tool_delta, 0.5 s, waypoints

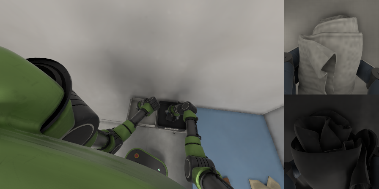R 228 935 343, 0 100 0, 88 0 -48, 22, tips 0 -20 145, 12 20 147, -12 19 146. L 4 935 376, 0 100 0, -88 0 48, 22, tips 0 20 145, 12 -19 147, -12 -20 146. Base. Head 29 60. Camera 1757, 0 86 50, 100 0 0

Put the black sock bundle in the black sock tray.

R500500500500500500588t500453500i500546500m500546500 L500500500500500500580t500541500i500457500m500458500 B500500500
